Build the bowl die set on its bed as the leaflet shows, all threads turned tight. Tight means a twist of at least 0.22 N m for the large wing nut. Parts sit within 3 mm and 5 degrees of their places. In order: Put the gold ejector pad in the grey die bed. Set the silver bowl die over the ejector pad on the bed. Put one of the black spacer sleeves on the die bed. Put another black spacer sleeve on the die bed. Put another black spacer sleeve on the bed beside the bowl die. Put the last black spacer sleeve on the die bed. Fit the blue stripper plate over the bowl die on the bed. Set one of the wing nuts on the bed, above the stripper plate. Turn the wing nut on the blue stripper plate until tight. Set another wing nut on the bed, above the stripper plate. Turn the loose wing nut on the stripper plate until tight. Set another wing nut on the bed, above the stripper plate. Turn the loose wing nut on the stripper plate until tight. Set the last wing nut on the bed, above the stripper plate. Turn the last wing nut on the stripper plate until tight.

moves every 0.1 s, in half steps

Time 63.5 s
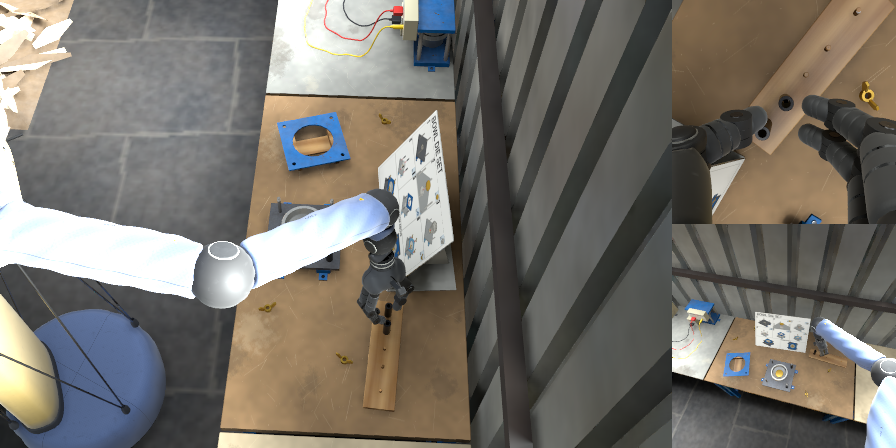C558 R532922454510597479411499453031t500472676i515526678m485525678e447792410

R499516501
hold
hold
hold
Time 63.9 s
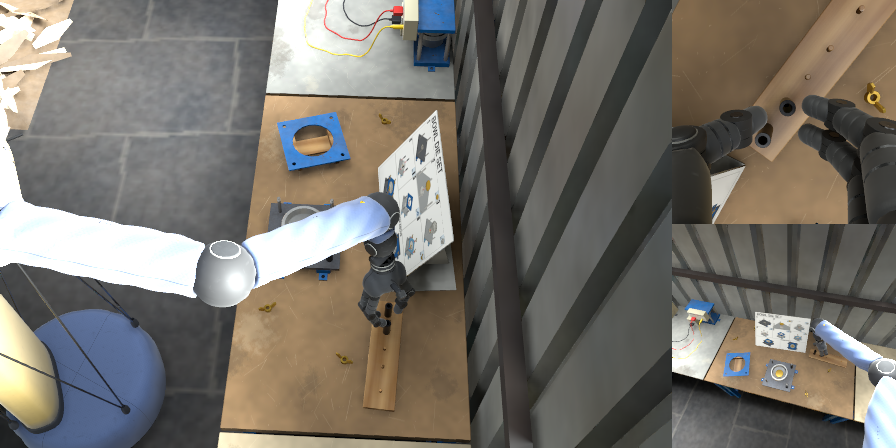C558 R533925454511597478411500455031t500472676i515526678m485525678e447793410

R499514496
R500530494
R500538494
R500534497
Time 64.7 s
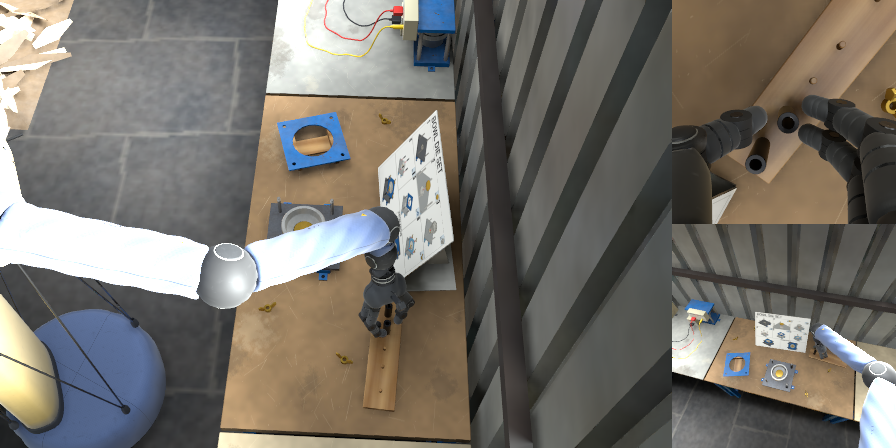C558 R533937452511597478411500454031t500472676i515526678m485525678e446801413

hold
Rt500504500i500496500m500496500
Rt500505500i500495500m500495500
R497496500i500495500
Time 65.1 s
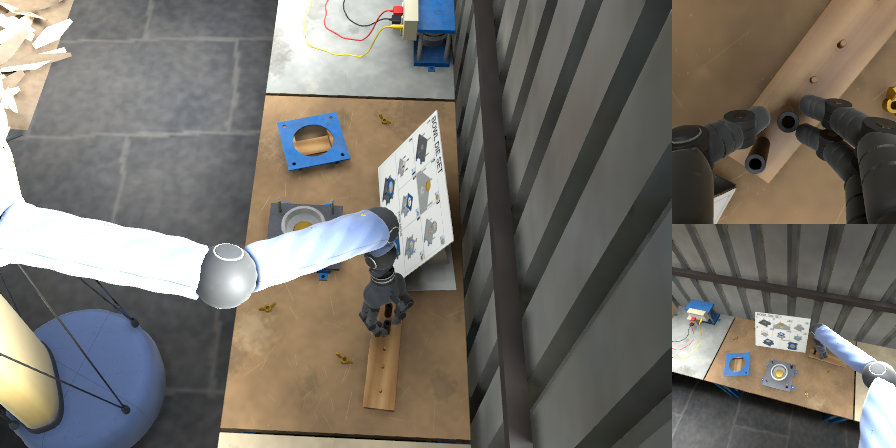C558 R533937452511597478411500454024t500476676i515522678m485522678e446801413

Rt500505500i500495500m500495500
Rt500505500i500495500m500495500
Ri500495500m500495500
Rt500505500i500495500m500495500
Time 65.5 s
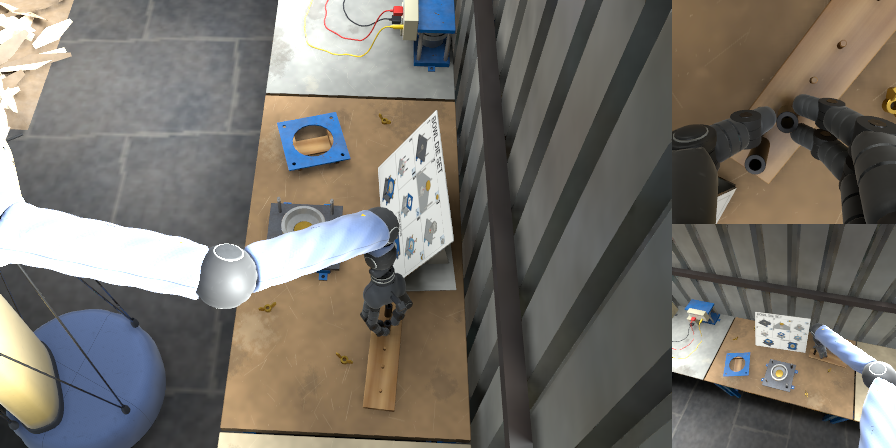C558 R533937452511597478411500454013t500481676i515517678m485517678e446801413

Rt500504500i500495500m500495500
Rt500505500i500495500m500495500
Rt500501499i500499499m500499499
Rt500505498i500496498m500497498
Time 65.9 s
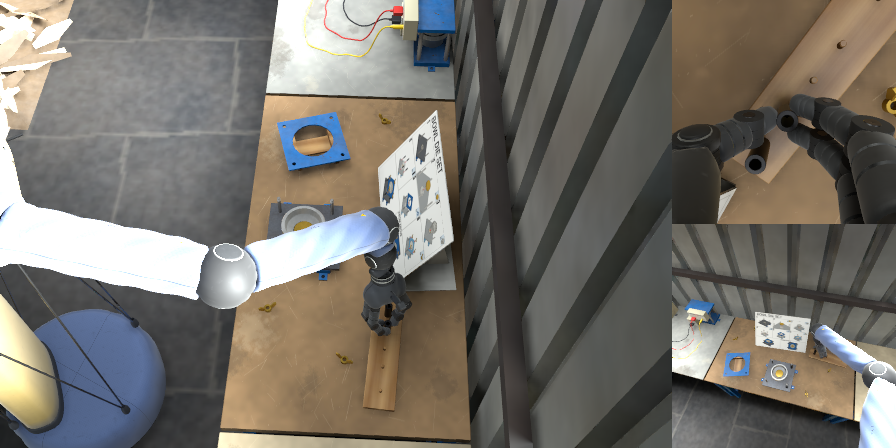C558 R533937452511597478411500454009t500483677i515515678m485515678e446801413

Rt500508496i500494497m500494497
Rt500509496i500493497
Rm500493498
Rt500508497
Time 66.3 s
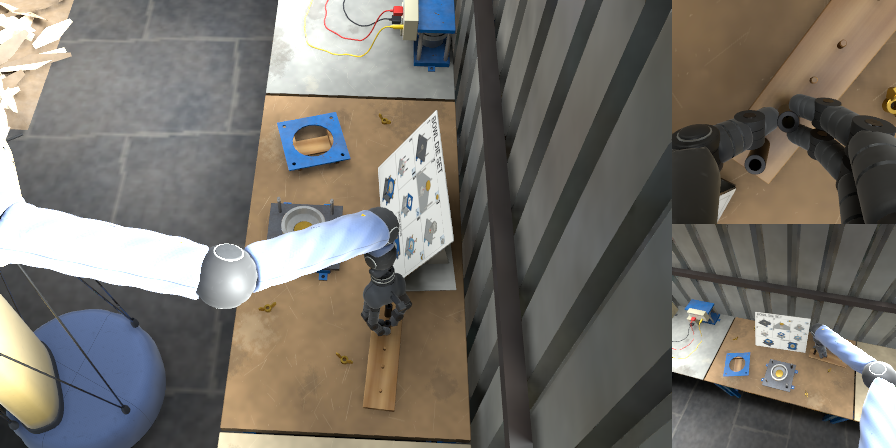C558 R533937452511597478411500454007t500485676i515514678m485514678e446801413

Ri500493498
hold
R499492501
R497474503
R497452503e501478499
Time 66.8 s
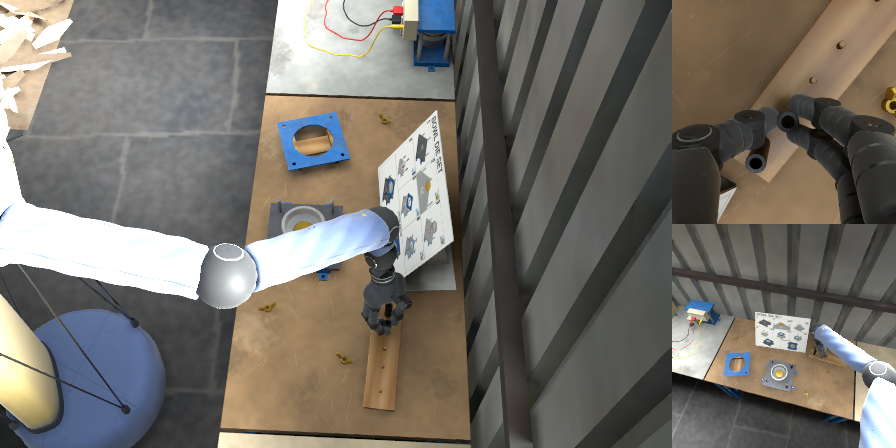C558 R533935453511597478411500454007t500484676i515514678m485514678e446800413

R493430507500498500500e503462494
R485414514500496500500e503456489
R472414529501494501500e503454492
R459426547500490503500e501464499
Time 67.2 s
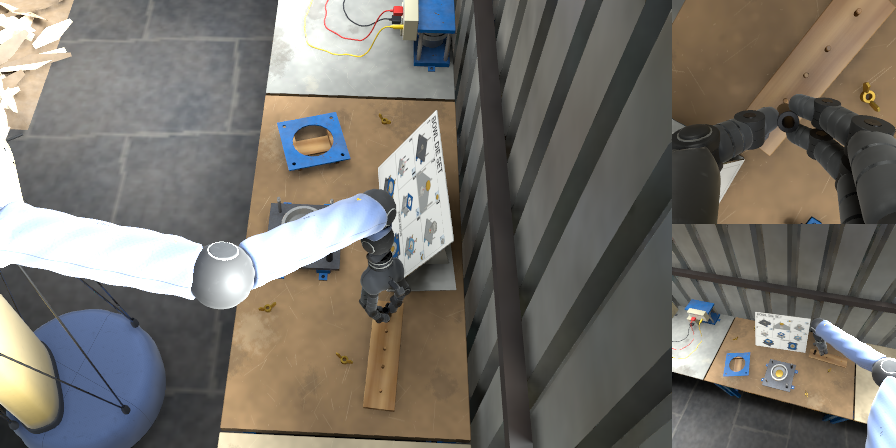C558 R531920455512597479412500452007t500485676i515514678m485513678e446789408

R444446569500484503500e504472510
R433468583500480503500e505484517
R428480590500478503500
R427488589500478503500
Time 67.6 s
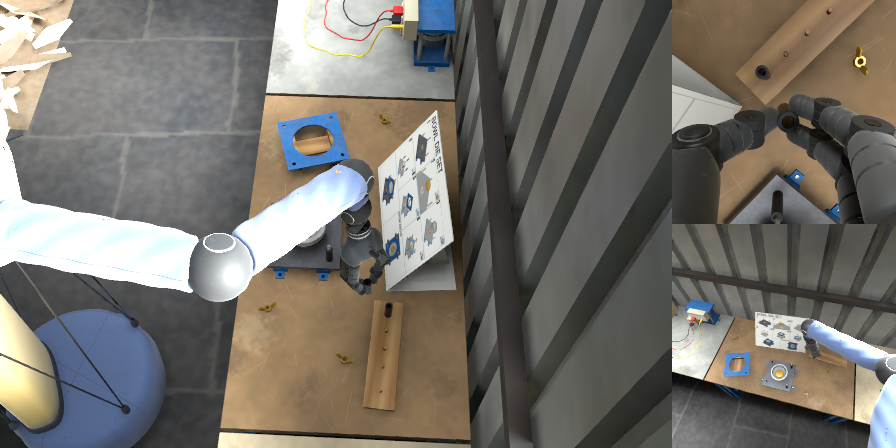C558 R518912472514597481420499440007t500485676i515514678m485513678e447783409

R424488591500478503500
R424488591500478503500
R424490588500480503500
R427488589500480503500
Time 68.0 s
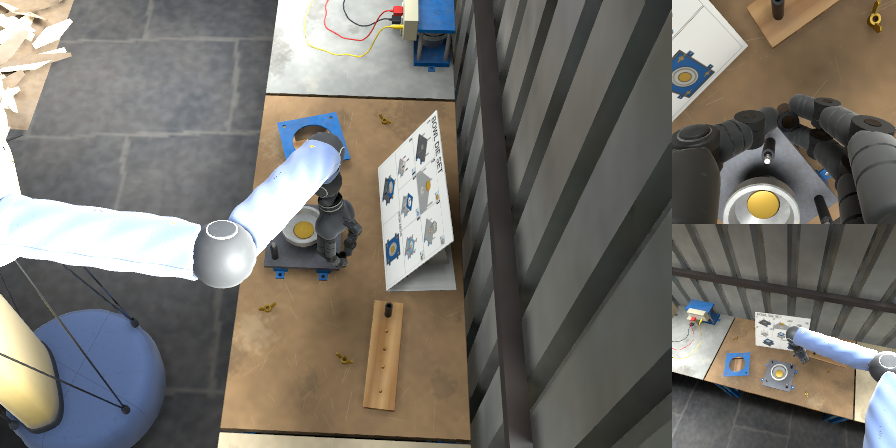C558 R504910488515597483429498429007t500485676i515514678m485513678e448782415

R424488591500478503500e507496548
R424488591500478503500e507490554
R424488591500478503500e507468571
R428486590500478503500e505466575
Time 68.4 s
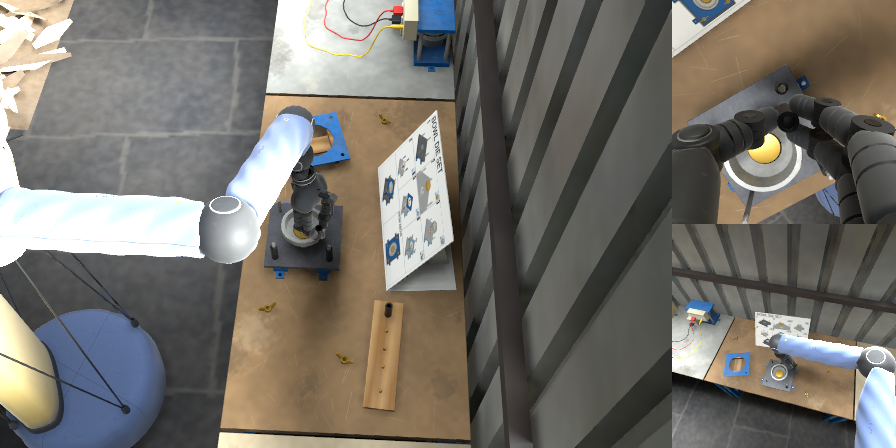C558 R488909507517597485442497419007t500485676i515514678m485513678e449778427

R425488590500478503500e502484564
R425490587500480503500e501500562
R427486589500480503500e500498566
R427490589500478503500e498500571
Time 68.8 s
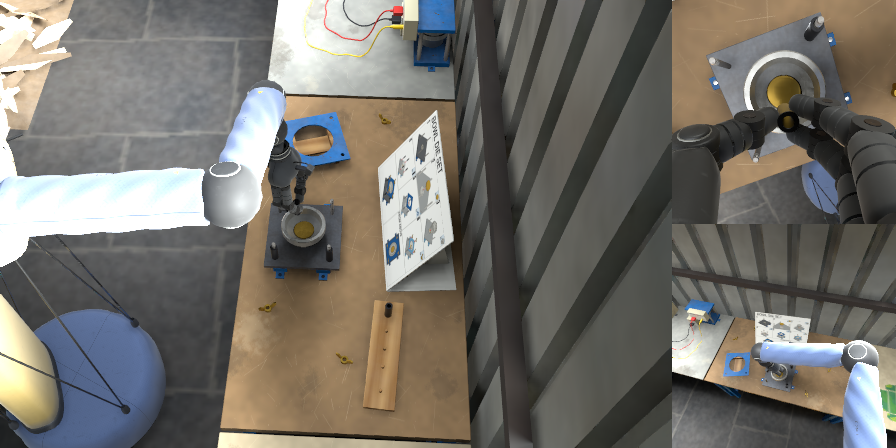C558 R471906529517598488457496410007t500485676i515514678m485513678e450775443

R430498583500480503500
R437506573501482501500
R461520546501488501500
R481528521
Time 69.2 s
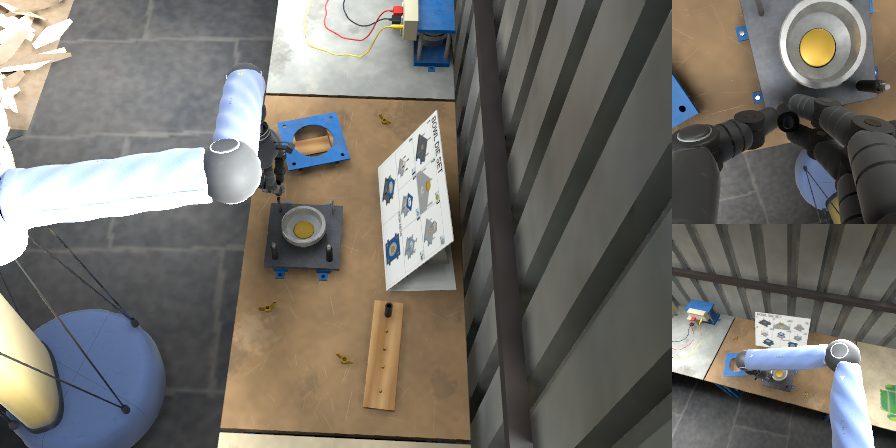C558 R459908544518598490469496405007t500485676i515514678m485513678e449777455

R496520504
R497506500500500500500
hold
hold
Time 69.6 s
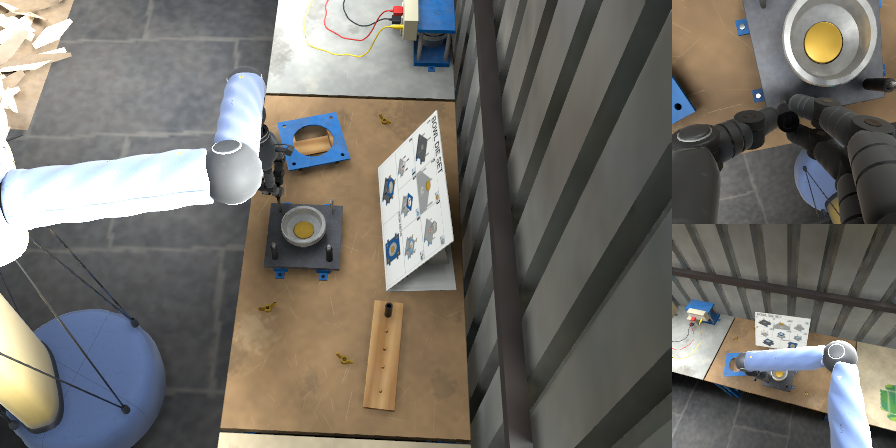C558 R459912544517598490470496405007t500485676i515514678m485513678e449779456

R497502500
R497510500
R497516497
R497518500
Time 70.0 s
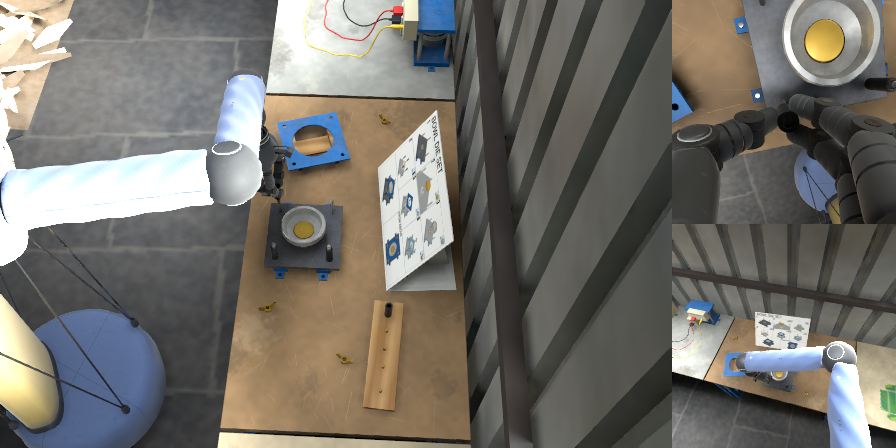C558 R459914544517598490470496405007t500485676i515514678m485513678e449780456

hold
hold
R497496500
hold
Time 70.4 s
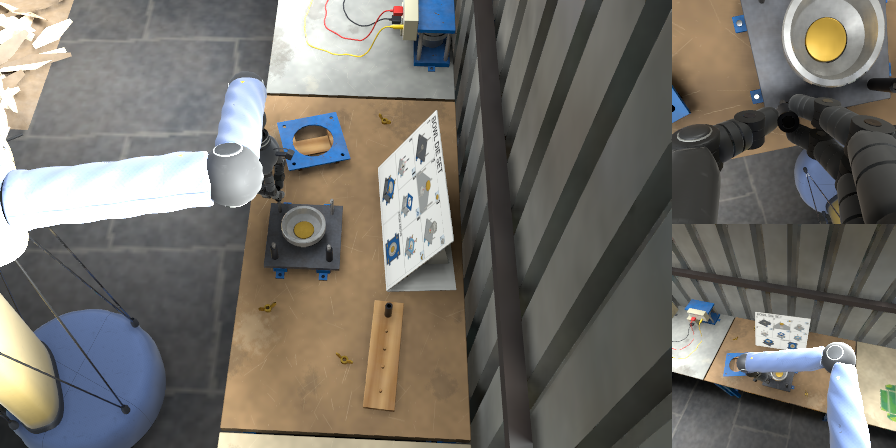C558 R459916544517598490470496405007t500485676i515514678m485513678e449781456

hold
hold
R497498503
hold
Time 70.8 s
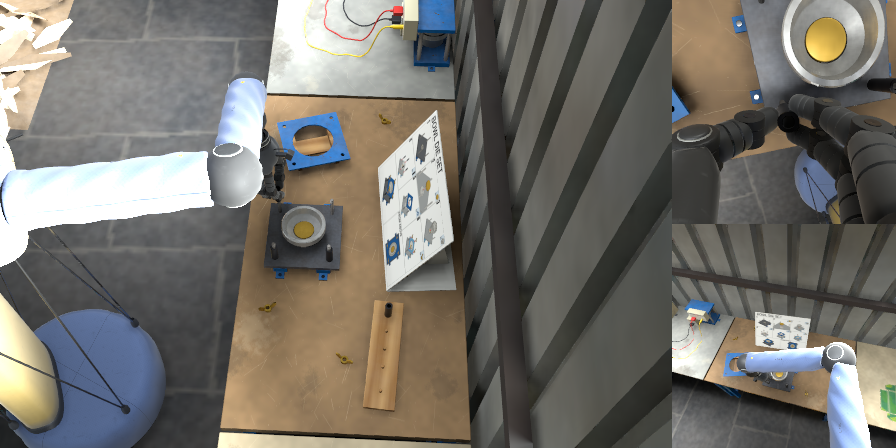C558 R459916544517598490470496405007t500485676i515514678m485513678e449781456

R496498501
R497498500
hold
hold
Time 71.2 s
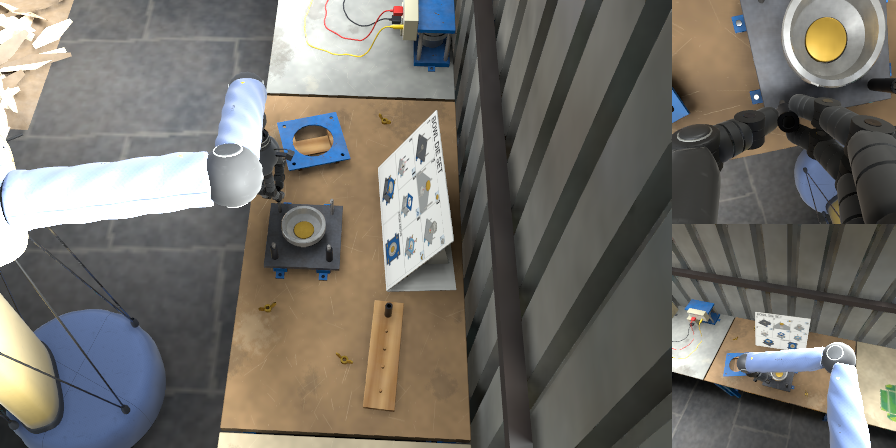C558 R459916544517598490470496405007t500485676i515514678m485513678e449782456

R496516501
R496536501i500492496
R497546500
R499542501
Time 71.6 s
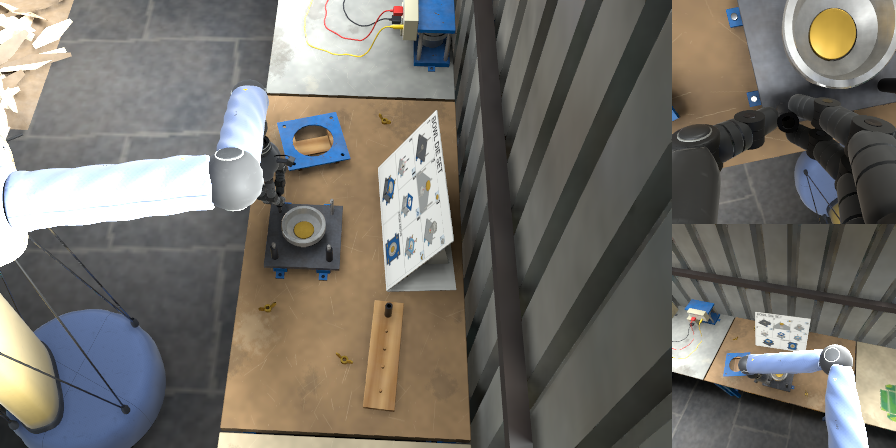C558 R459924544517598490470496405006t500484676i515513677m485513678e449786457

R496544501e497528514
R494542500
R497528500
R497516500
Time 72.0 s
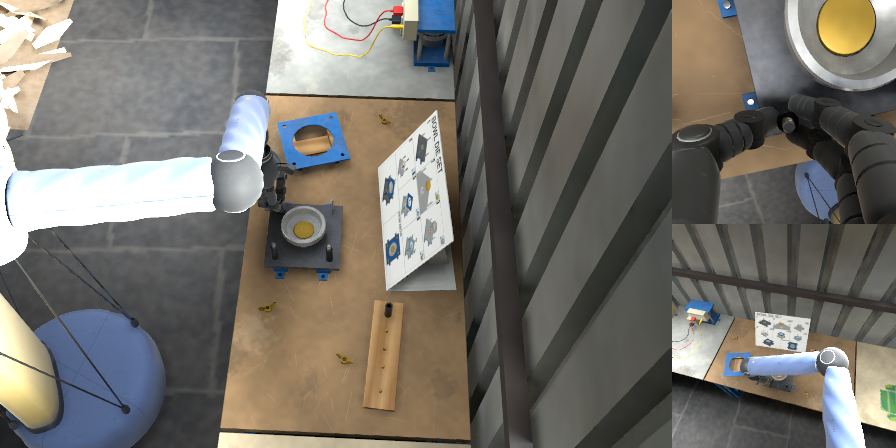C558 R459932544517598490470496405006t500484676i515513677m485513678e448791460

Ri500493498
R496500498
hold
hold
R499498501
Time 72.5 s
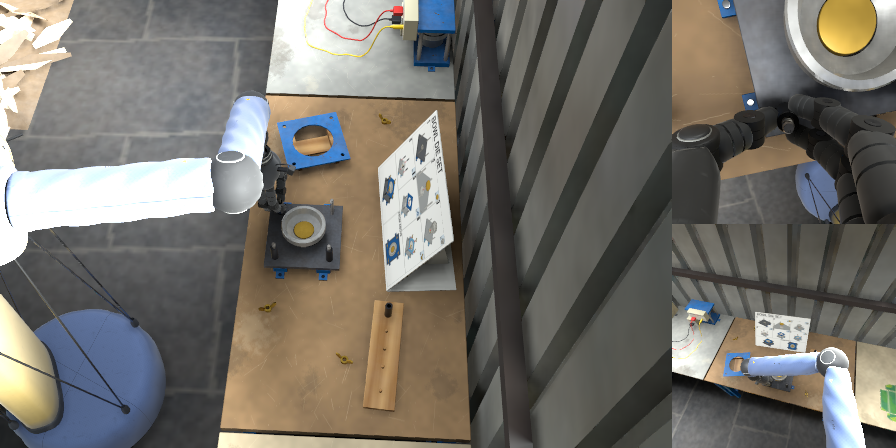C558 R459932544517598490470496405006t500484676i515513677m485513678e448792459

hold
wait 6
Rm500495498
Rt500504499i500497499m500498499
R494500500t500499500i500501500m500501500
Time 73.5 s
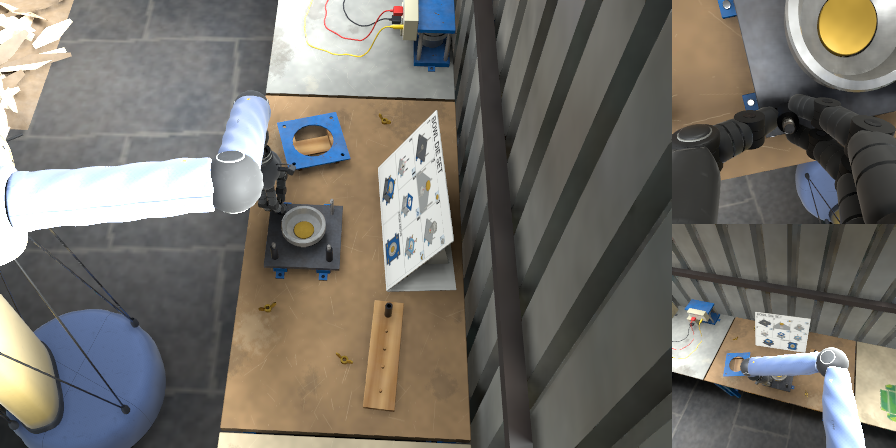C558 R459932544517598490470496405007t500484676i515514678m485513678e448792460

Rt500498500i500502500m500501500
Rt500497500i500503500m500503500
Rt500497500i500504500m500504500
Rt500491500i500509500m500510500
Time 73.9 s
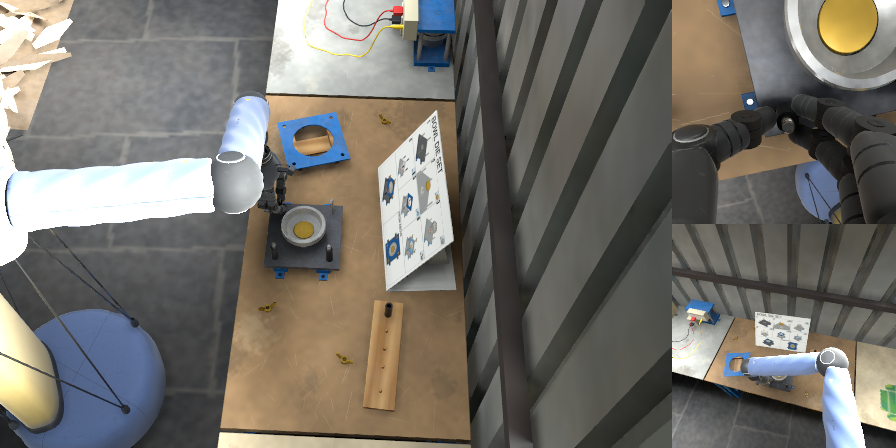C558 R458933544517598490470496405013t500481676i515517678m485516678e448792460

Ri500509500m500510500
hold
hold
hold
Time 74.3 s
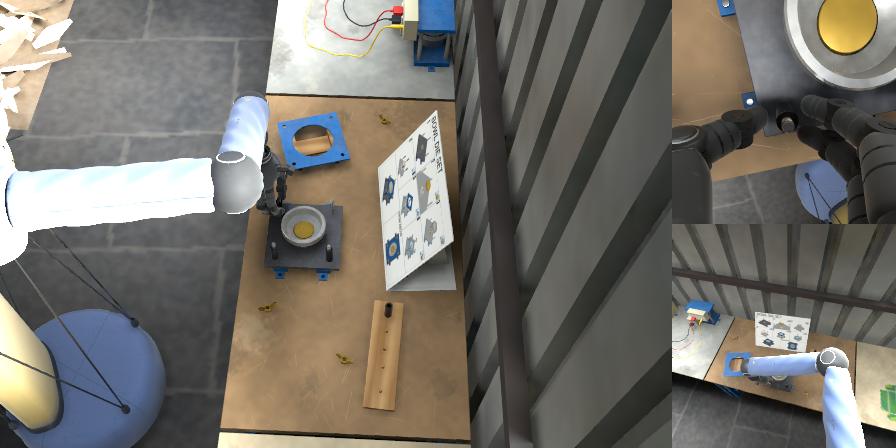C558 R458932544517598490470496405030t500473676i515526678m485526678e448792459

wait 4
R497488500
R497472500
R499450501
R497432503
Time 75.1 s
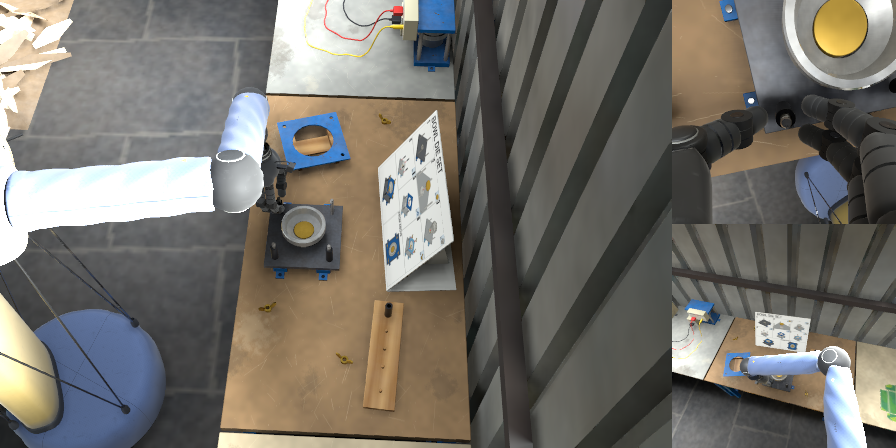C558 R459927543518598490470496405030t500473676i515526678m485526678e449788458

R497424503
R497426500
R497436503
R499450501
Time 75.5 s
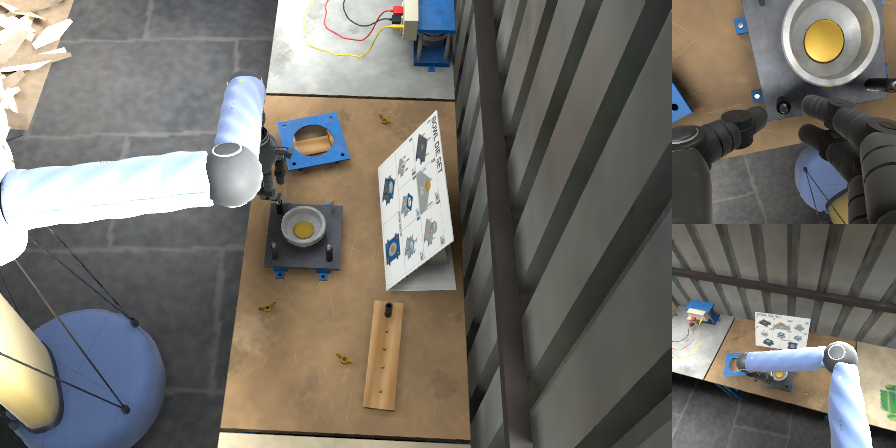C558 R459912544518598491470496405030t500473676i515526678m485526678e449779455

R499472501
hold
hold
R496498501
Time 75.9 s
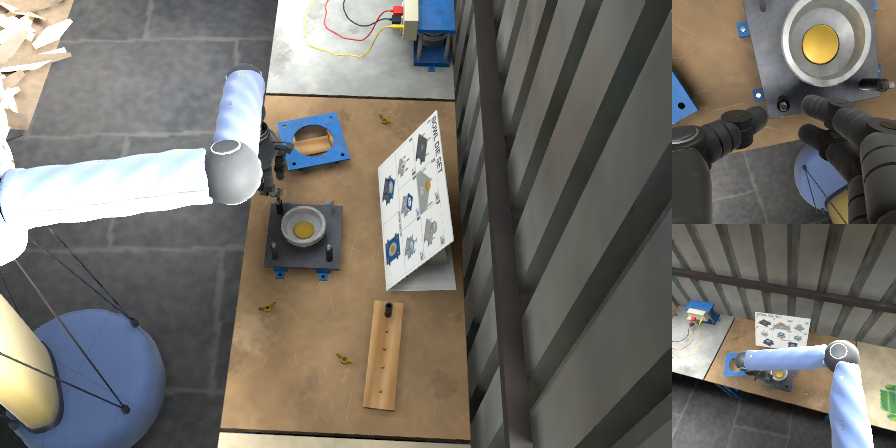C558 R459909544517598490470496405030t500473676i515526678m485526678e449777455

hold
hold
B501499500
B507496500
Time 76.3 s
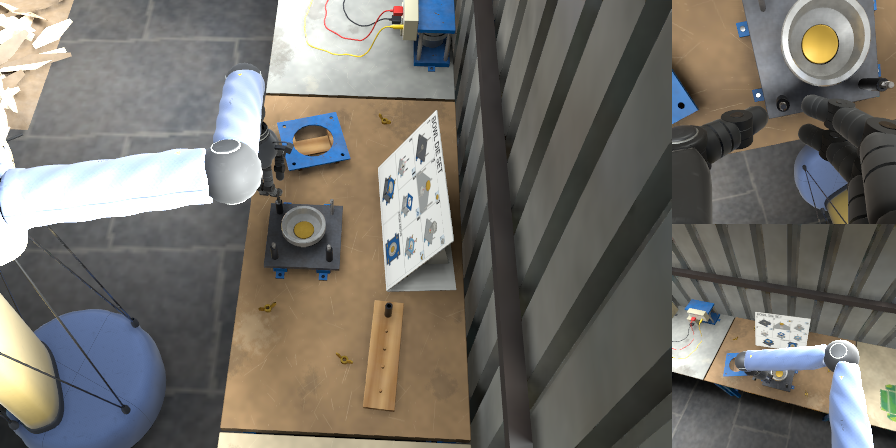C558 R459909544518598490470496405030t500473676i515526678m485526678e449777455

B517492500
B526487500
B530485500
B529485500
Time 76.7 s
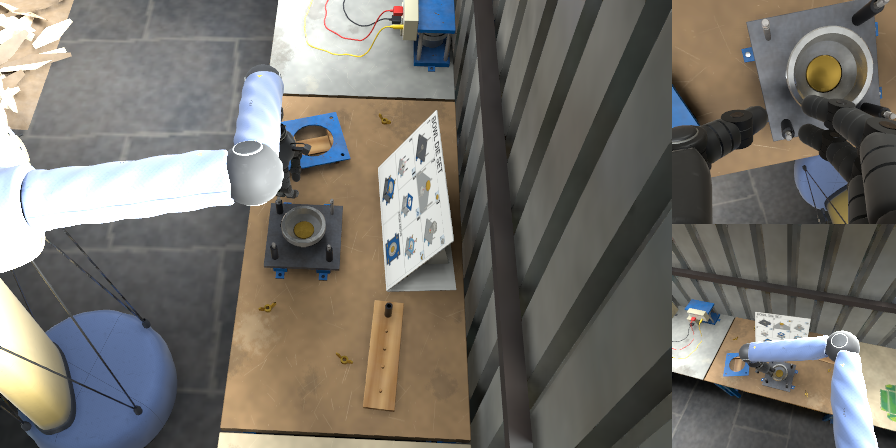C558 R472910542517598490470496405030t500473676i515526678m485526678e460778454

B524487499
B514492500
hold
hold
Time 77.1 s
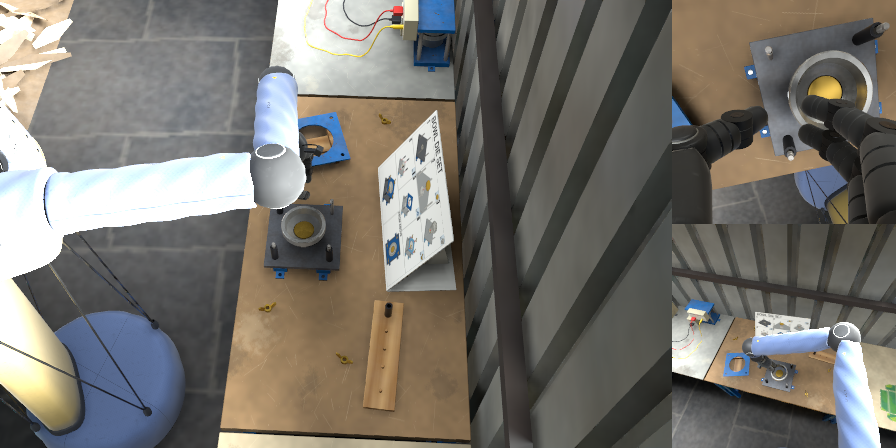C558 R477909542517598490470496405030t500473676i515526678m485526678e467777453

hold
hold
hold
hold
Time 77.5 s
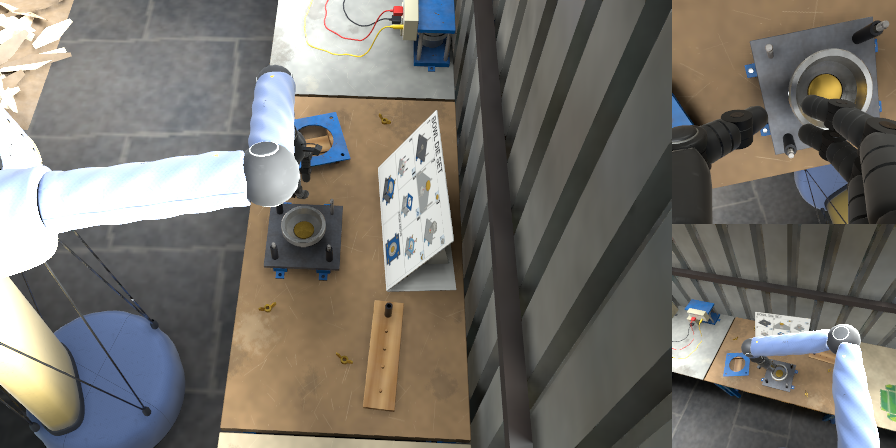C558 R477909542517598490470496405030t500473676i515526678m485526678e467777453

hold
hold
hold
hold
